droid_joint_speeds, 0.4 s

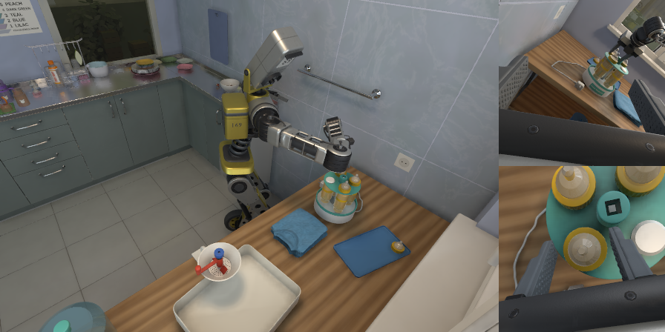R joints 91 54 -96 126 -115 106 129, 401 -274 225, 25 -44 -87, -86 -51 1, 58. L joints -20 11 66 131 -60 97 -28, 251 307 305, 62 -78 -7, -70 -60 40, 110. Torso joints 393. Base. Camera -206 -1149 988, 15 77 -62, 99 -16 3

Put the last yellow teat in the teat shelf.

[0.10, 0.45, 0.01, -0.18, -0.27, -0.32, -0.89, 0.48, 0.00, 0.00, 0.00, 0.00, 0.00, 0.00, 0.00, 0.00, 0.000, 0.000, 0.000, 0.000]
